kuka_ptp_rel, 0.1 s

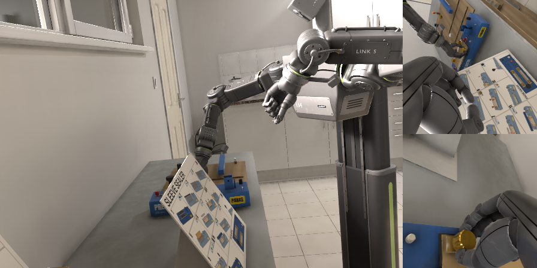R joints 67 61 -98 110 45 -37 40, 487 -206 84, -1 0 -100, 87 49 -1, 17, tips 10 25 104, 20 55 105, 6 54 104, -8 34 50, -18 33 45. L joints 123 76 -111 113 122 -64 -92, 471 268 367, 57 -2 -82, 34 92 21, 0, tips 15 -31 91, 16 -48 92, 6 -37 62, -8 -34 56, -18 -33 50. Torso joints 791. Base. Camera 1009 1031 535, -40 -90 -18, -90 42 -13

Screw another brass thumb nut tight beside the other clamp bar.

R: PTP_REL {A1 -1.40, A2 -2.59, A3 1.55, A4 0.47, A5 -3.00, A6 -9.35, A7 11.16}
R: GRIP(1.7)
L: PTP_REL {A1 -0.03, A2 -0.06, A3 -0.01, A4 -0.05, A5 0.01, A6 0.03, A7 -0.01}
